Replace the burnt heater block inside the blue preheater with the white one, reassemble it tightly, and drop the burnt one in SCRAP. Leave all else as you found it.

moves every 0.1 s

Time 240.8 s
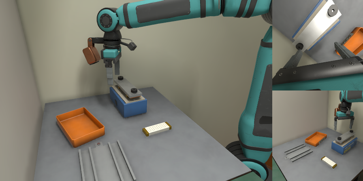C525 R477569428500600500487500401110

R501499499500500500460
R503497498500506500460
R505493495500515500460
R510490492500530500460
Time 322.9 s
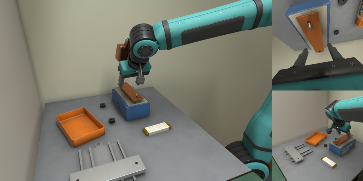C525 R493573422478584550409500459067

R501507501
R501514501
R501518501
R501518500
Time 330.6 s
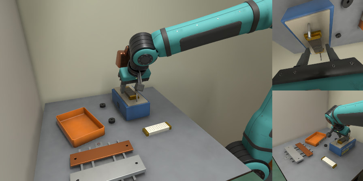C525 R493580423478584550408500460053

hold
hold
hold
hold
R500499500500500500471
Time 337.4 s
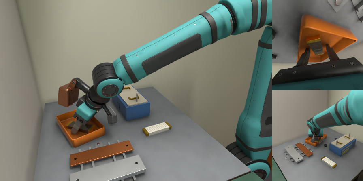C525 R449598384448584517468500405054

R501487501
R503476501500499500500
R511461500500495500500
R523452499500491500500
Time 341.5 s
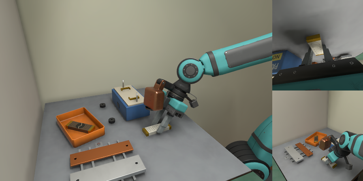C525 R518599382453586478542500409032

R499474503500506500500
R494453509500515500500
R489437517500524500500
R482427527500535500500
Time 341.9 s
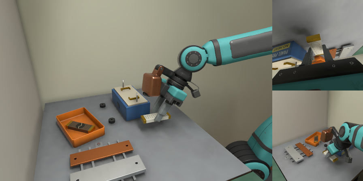C525 R516585385451586486526500403032

R477425536500543500500
R471427545501550501500
R467432552501555501500
R463442559501557501500
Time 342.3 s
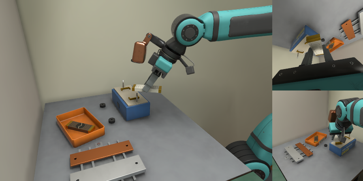C525 R509566396450586509481499402032

R461457562501556501500
R462483559501551500500
R467510552502545500500
R476539540502541500500
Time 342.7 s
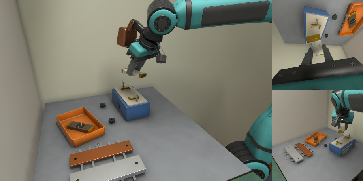C525 R496558416465586537428499431032

R485557529502536500500
R493559517501529500500
R498549509500520500500
R501531503500511500500
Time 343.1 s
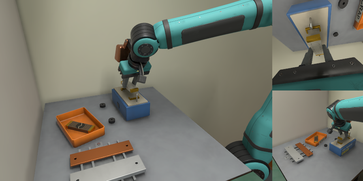C525 R493574422477586546411500455032

hold
R502506500500502500500
hold
hold
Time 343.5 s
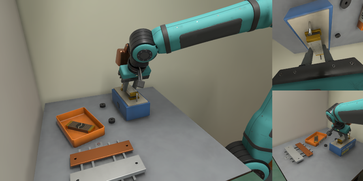C525 R493578422479586547409500459032

hold
R500502500
R500505500
R500508500
R501509500
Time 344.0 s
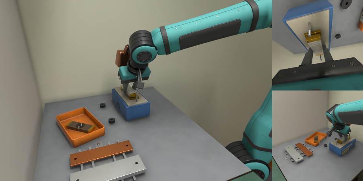C525 R493580422479586547409500459032

R501509500
R501510499
hold
hold
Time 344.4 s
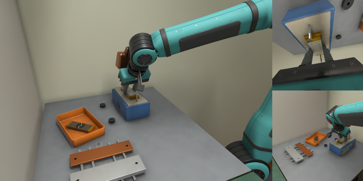C525 R493581422478585548409500459032

R501504500
R501501500
R501500500
hold
hold
R501499500500500500500
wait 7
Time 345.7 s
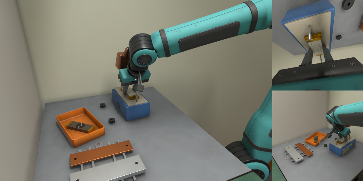C525 R493582422479585547409500459032

R501499500500500500529
hold
hold
hold
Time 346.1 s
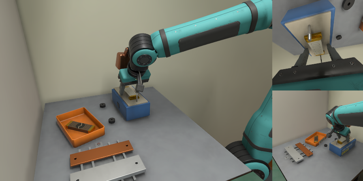C525 R493582422479585547409500459061

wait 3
R501493499500499500500
R500483498500498500500
R498474490500494500500
R494469479500488500500
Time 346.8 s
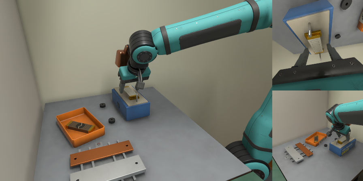C525 R493578422478585547410500457061

R489473460501479501500
R483482442501469501500
R479493427501459501500
R478502419501451501500
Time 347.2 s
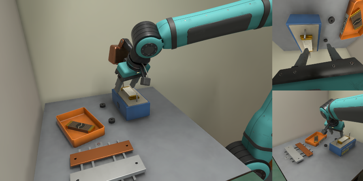C525 R489572410468585542421500438061

R478510416500446502500
R478516415500443503500
R479521415500443503500
R480524416499445503500
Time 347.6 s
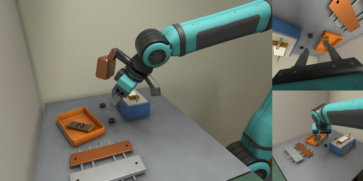C525 R482575384449584518467501406061

R482529420499450503500
R484532426499457502500
R488532440499466502500
R492531457499476501500
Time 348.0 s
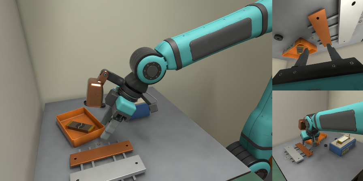C525 R475585357446583488523501403061

R496523475498485501500
R499514488
hold
hold
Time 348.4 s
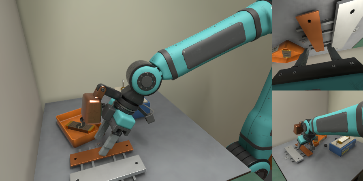C525 R474591351447583480536500407061

hold
R500501500
R501507500
R501514500
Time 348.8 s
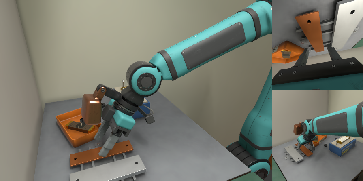C525 R474592351447582480536500407061

R501518500
R501518500
R501512500
R501506500
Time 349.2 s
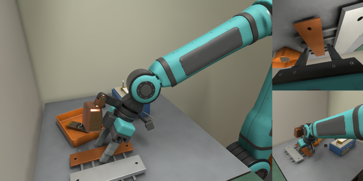C525 R474598351447583480536500407061

hold
hold
hold
R501499500500500500475
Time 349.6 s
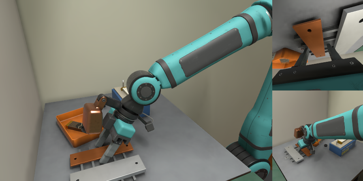C525 R474598351447583480536500407061

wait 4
R501499501500500500491
hold
hold
R501489501500502500500
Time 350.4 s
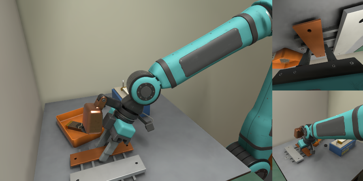C525 R474598351447583480536500407044

R501477504500505500500
R503461515500512500500
R507450528500521501500
R511446546500531501500
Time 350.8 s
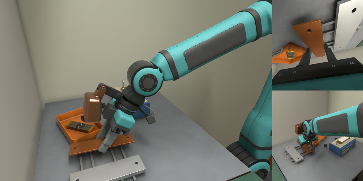C525 R474590354446583485526500403044

R514448560500539501500
R517455572501546500500
R519462579501551500500
R521469582501554500500
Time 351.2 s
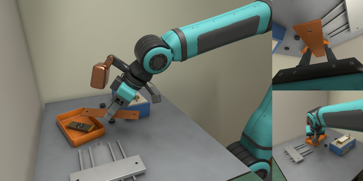C525 R479576374445583510482499402044

R522475584501555501500
R523481585501553500500
R524486585502550500500
R524493581501544500500
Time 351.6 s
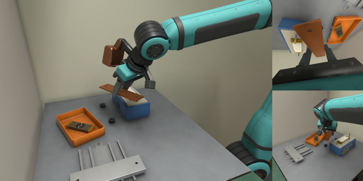C525 R486569400459583538431499427044

R523499574502538500500
R519507558501528500500
R514512540501519500500
R508511522
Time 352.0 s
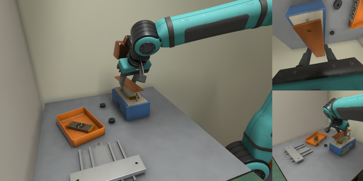C525 R492571420474583550411499455044

R504506510501505500500
R502502503
hold
hold
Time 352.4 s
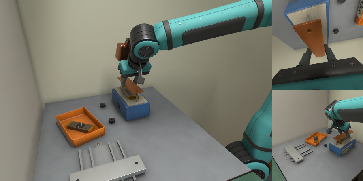C525 R493572423477582552409500459044

hold
R501499500
R501501500
R501503500
R502505500
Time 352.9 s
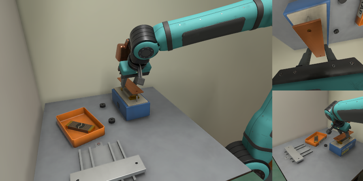C525 R493573423477582552409500459044

R502506500
R501506500
R501506500
R501506500
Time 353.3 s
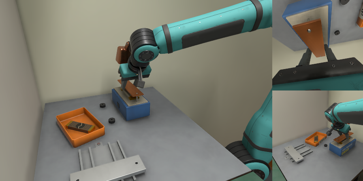C525 R493576423477582552409500459044

R501506500
R501506500
R501506500
R501506500
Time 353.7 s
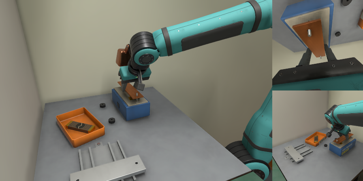C525 R493578423477582552409500459044

R501506499
R501505499
hold
hold
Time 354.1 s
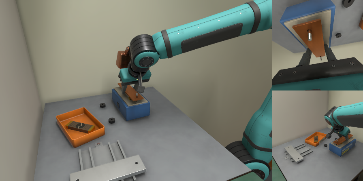C525 R493580423477582552409500459044

hold
hold
R500500500500500500527
hold
hold
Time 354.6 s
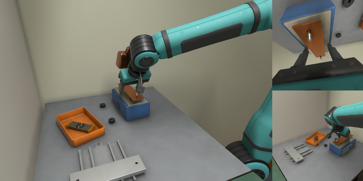C525 R493580423477582552409500459071

hold
R501493500
R501482500500499500500
R500470492500495500500
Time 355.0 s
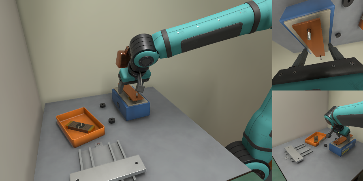C525 R493579423477582552409500459071

R498461479500490500500
R495462459500482500500
R492470439500474500500
R490483423500466500500
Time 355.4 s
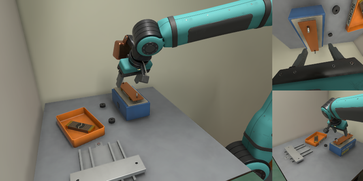C525 R491568413469582548416500445071

R488494414500460500500
R488503410499456500500
R488509408499453500500
R489515408499452500500
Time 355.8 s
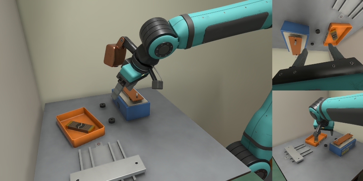C525 R487567386452582530448501415071

R490520408499451500500
R491524409499452500500
R492528410499454501500
R493532414498459501500
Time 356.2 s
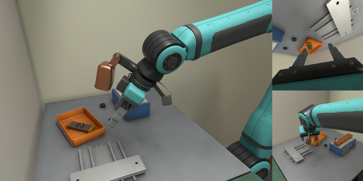C525 R483574358444583503497502400071

R494536421498464500500
R496537434498472500500
R497535452499479500500
R499527471499487500500
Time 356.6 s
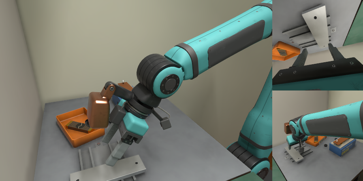C525 R481585336446583484530501405071

R500517486
hold
hold
hold
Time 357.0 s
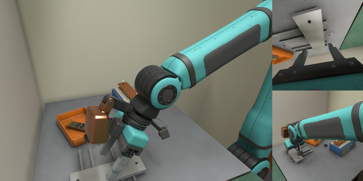C525 R481590332447583480536500407071

R501499500
hold
R501504500
R501512500
R501519500
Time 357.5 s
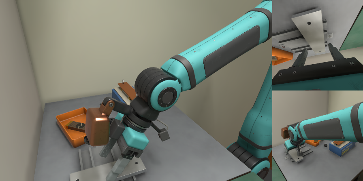C525 R481591332447583480536500407071

R501522500
R501518500
R501511501
hold
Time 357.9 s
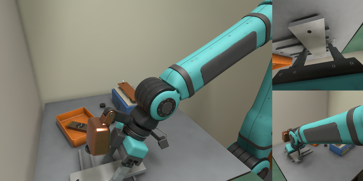C525 R481597332447583480536500407071

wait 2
R501499500
hold
R501499500500500500475
hold
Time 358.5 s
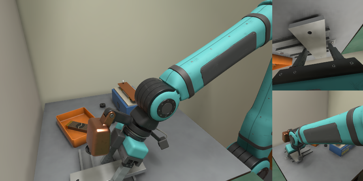C525 R481598332448583480536500407061

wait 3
R501499500500500500492
hold
hold
R501489503500502500500
R501478509500504500500
R503465524500510501500
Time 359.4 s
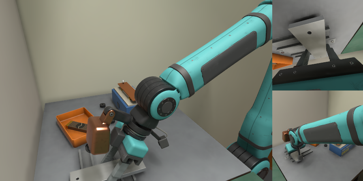C525 R481596333447583481534500406053

R505458541500517501500
R506455559500525501500
R507457571500532500500
R508460579500539500500
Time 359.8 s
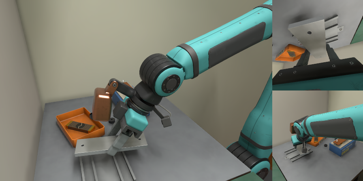C525 R482585345445583490517500401053

R509464582501543500500
R511467585501546500500
R511470586502547500500
R512472587501548501500
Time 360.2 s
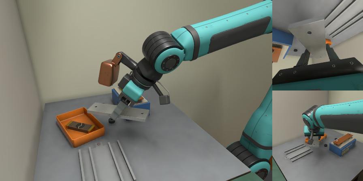C525 R485573373447583518466499406053

R513476587501547500500
R514480588501545500500
R514484587502542500500
R514493583502537500500
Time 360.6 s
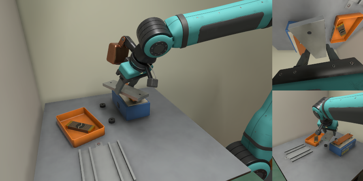C525 R489567400462583540426499433053

R513501575502531500500
R510511557501523500500
R507517538501515500500
R504515520501509500500
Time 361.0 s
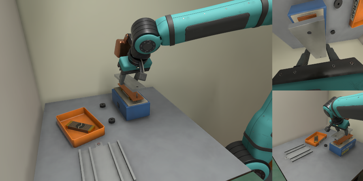C525 R492569420475583550410500456053

R503509509
hold
hold
hold
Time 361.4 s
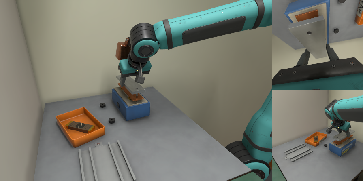C525 R493572423477583552408500460053

R501499500
R501501500
R501503500
R501505500
R501506500
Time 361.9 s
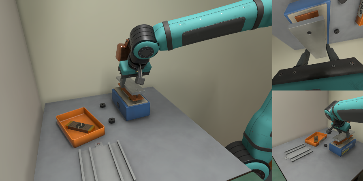C525 R493573423477583552408500460053

R501506500
R501506500
R501506500
R501506500
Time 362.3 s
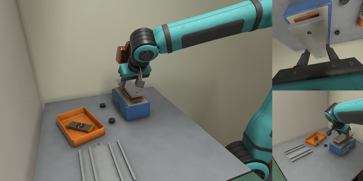C525 R493576423477583552408500460053

R501506499
R501506499
R501506499
hold
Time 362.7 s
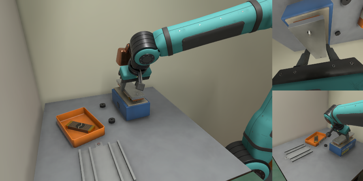C525 R493577423477581553408500460053

hold
hold
R501499500
R501494500
R501489500
